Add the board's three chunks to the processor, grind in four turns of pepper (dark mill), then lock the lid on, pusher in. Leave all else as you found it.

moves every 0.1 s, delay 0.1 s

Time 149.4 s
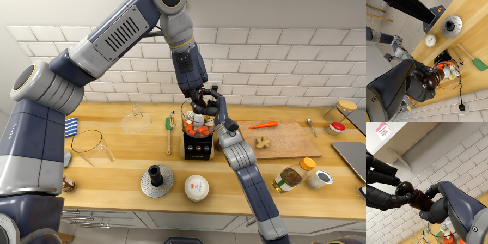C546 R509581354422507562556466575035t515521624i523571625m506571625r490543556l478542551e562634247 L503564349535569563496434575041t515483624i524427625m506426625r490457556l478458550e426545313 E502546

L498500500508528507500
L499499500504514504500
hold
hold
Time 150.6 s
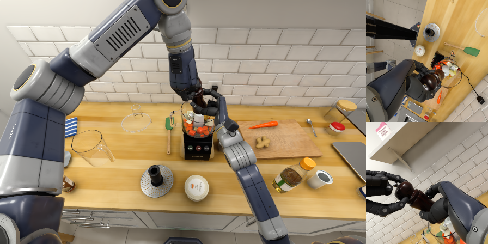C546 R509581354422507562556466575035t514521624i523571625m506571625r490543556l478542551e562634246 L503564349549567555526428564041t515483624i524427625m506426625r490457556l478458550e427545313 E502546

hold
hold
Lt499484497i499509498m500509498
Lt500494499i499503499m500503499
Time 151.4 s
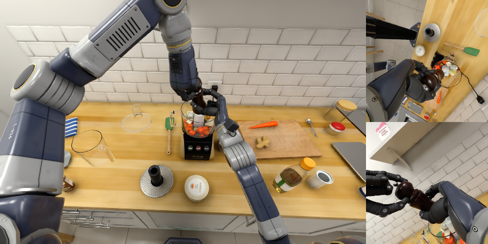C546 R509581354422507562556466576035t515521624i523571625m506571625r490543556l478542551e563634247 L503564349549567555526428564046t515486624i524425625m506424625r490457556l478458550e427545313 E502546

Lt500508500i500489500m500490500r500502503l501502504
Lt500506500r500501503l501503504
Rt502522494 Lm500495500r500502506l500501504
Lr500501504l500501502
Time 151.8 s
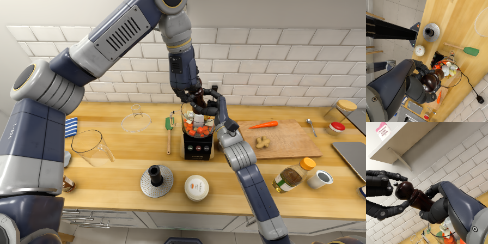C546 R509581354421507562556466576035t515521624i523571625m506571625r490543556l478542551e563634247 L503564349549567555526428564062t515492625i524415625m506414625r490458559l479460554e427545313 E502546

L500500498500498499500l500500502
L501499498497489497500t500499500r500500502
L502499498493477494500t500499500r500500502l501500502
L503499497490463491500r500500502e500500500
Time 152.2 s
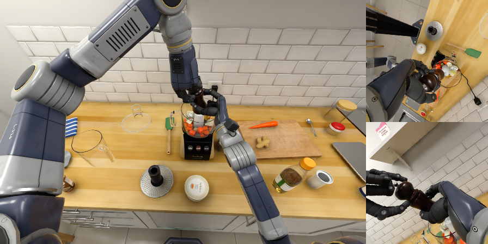C546 R509581354421507562556466576035t514521624i523571625m506571625r490543556l478542551e563634247 L503564349545567559516429569063t515493624i524414625m506414625r490459563l478461556e427545313 E502546

L505498498487452489500r500500502l500500502
L505497498485447488500l500500502e502498500
L505498499485446487500e501498500
L504497501486446487500e498498499
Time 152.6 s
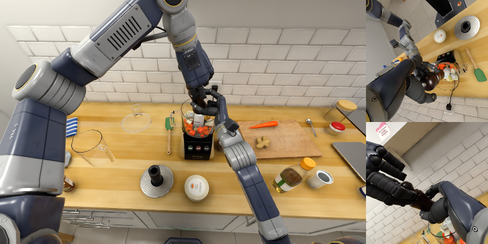C546 R509581354421507562556466576035t514521624i523571625m506571625r490543556l478542551e563634247 L504563349510576565453447570063t515492624i524414625m506414625r490459565l478461559e427545313 E502546

L503497502486447487500e498497499
L502498502485447486500
L502498503485446486500e497495498
L501498504485446487500
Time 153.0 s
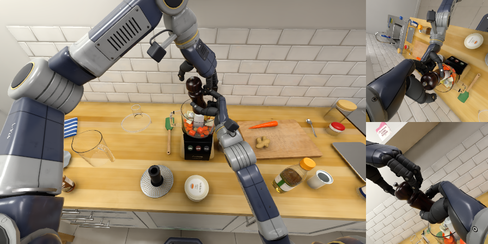C546 R509581354421507562556466576035t514521624i523571625m506571625r490543556l478542551e563634246 L504564350482589541406472519063t515492624i524414625m506414625r490459566l478461559e427544312 E502546

L499498504486446487500
L498498503486446487500e496493497
L498498502485447487500
L497499502485447487500e498492497
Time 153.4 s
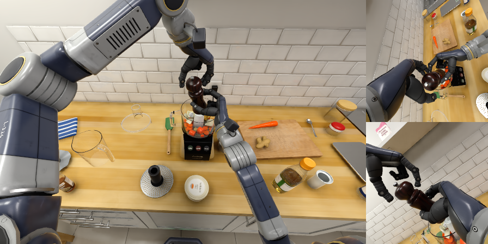C546 R509581354421507562556466576035t514521624i523571625m506571625r490543556l478542551e563634246 L504563351481598503417486447063t515492624i524414625m506414625r490459566l478461559e425540311 E502546

L496500502485446487500
L495500501485446487500e498493497
L495500500485446487500e498493497
L495501499485446488500e500495498
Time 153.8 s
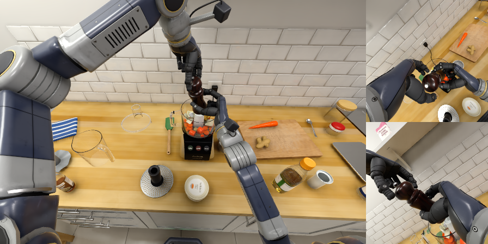C546 R509581354421507562556466576035t514521624i523571625m506571625r490543556l478542551e563634246 L503563351511596476477479405063t515492624i524414625m506414625r490459566l478461559e424537310 E502546

L495501497485447488500e500497499
L496501496486447487500e500498499
L496501496486446487500e501499500
L497501495485446487500e502501501
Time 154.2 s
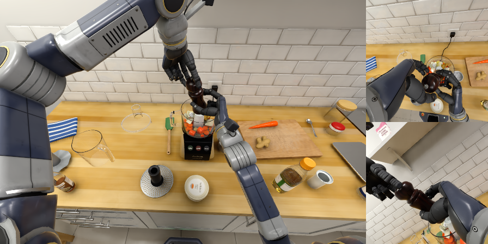C546 R509581354421507561556466576035t514521624i523571625m506571625r490543556l478542551e563634247 L503564351548585480545456422063t515492624i524414625m506414625r490459566l478461559e423535309 E502546

L498500495485448488500e503500501
L499501495487458490500e503500501
L499500496491470493500t500496500i499505500m500504500
L499500497496483496500t500488500i499513500m500512500
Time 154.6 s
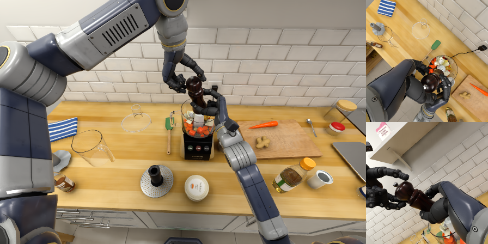C546 R518582356421507561556466576035t514521624i523571625m506571625r490543556l478542551e571635248 L512565352567574505573435476063t515492624i524414625m506414625r490459566l478461559e432536311 E502546

Lm500512500
L500499499t500489500i500511500m500512500
Lt500501500i501500500m500501500
Lt500493499i500502500m500503499
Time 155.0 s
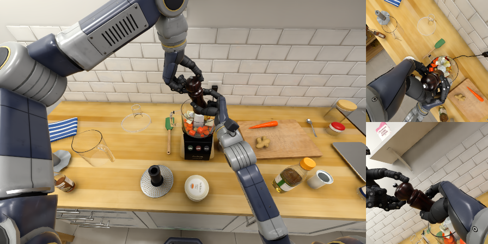C546 R518582356422507562556466576035t514521624i523571625m506571625r490543556l478542551e571635248 L511565352568572510573433485043t515484625i524426626m506425626r490459566l478461559e432537311 E502546

Lt501483497i499506499m500506497r500500497l501500497
Rt504522494 Lt502478495i499510498m500510496
Li499510498r500500497
Lt502478496i499513498m500513497r500500497l501500498
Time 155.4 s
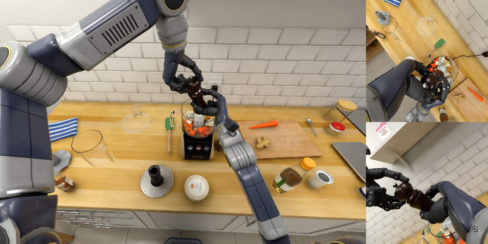C546 R509581354421507562556466576035t514521624i523571625m506571625r490543556l478542551e563634247 L503564350568572510573433484041t515482624i524426625m506425625r490459563l479461557e423535309 E502546

Lt501478495l501500498
Lr500500497l500500498
Li498511497m500512497l500500498
Lr500499497l500500498
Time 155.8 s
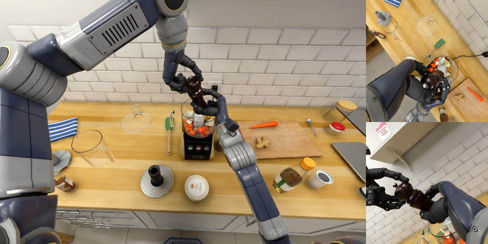C546 R509581354422507562556466576035t514521624i523571625m506571625r490543556l478542551e563634247 L503564350568573510573434484041t515483624i524427626m506426625r490459560l479461554e424535309 E502546

hold
hold
Lr499499498l500499499
hold
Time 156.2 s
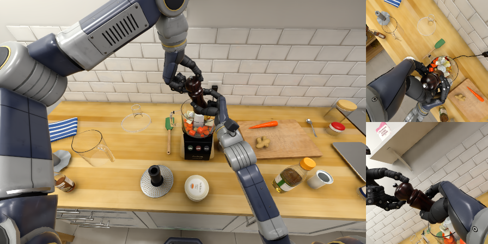C546 R509581354422507562556466576035t514521624i523571625m506571625r490543556l478542551e563634247 L503564350568573510573434484041t515483624i524427625m506426625r490459558l479461552e424535309 E502546

hold
Lr500499499l500499499
hold
hold
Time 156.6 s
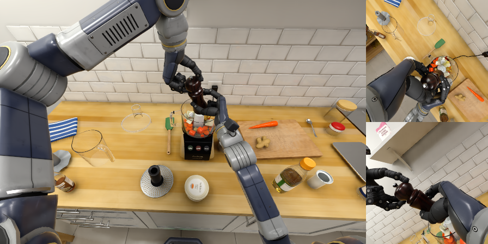C546 R509581354421507562556466576035t514521624i523571625m506571625r490543556l478542551e563634247 L503564350568573510573434484041t515483624i524427625m506426625r490458556l478459551e424535309 E502546

L500499499500502500500
L500499500503511502500
L501499501507523505500
L501498502511537509500e501499500
